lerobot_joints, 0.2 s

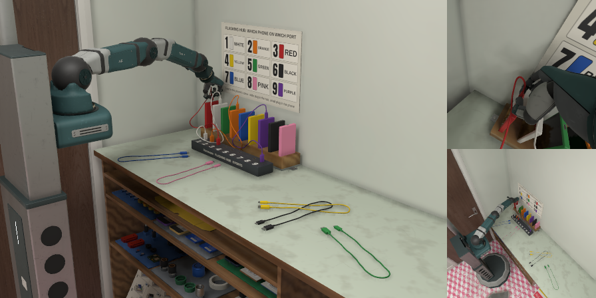R joints -23 80 31 25 29, 814 350 175, 5 33 -94, 100 1 6, 2, tips 18 34 106, 19 58 107, 6 46 63. Torso joints 741. Base. Camera -549 -1573 732, 56 76 -32, 80 -60 -1
{"j1.pos": -22.8, "j2.pos": 79.8, "j3.pos": 30.8, "j4.pos": 25.4, "j5.pos": 28.6, "grip.pos": 2, "thumb_x.pos": 18.4, "thumb_y.pos": 34.2, "thumb_z.pos": 106.5, "index_x.pos": 19.4, "index_y.pos": 57.5, "index_z.pos": 106.9, "middle_x.pos": 6.4, "middle_y.pos": 45.5, "middle_z.pos": 63.0, "t1.pos": 741.4, "forward.pos": 0.0, "left.pos": 0.0, "turn_left.pos": 0.0}

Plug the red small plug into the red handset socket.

{"j1.pos": -22.9, "j2.pos": 81.1, "j3.pos": 28.9, "j4.pos": 26.4, "j5.pos": 28.6, "grip.pos": 0, "thumb_x.pos": 18.2, "thumb_y.pos": 43.5, "thumb_z.pos": 101.7, "index_x.pos": 20.5, "index_y.pos": 50.5, "index_z.pos": 103.2, "middle_x.pos": 6.4, "middle_y.pos": 45.5, "middle_z.pos": 62.9, "t1.pos": 741.1, "forward.pos": 0.1, "left.pos": 0.0, "turn_left.pos": 0.0}
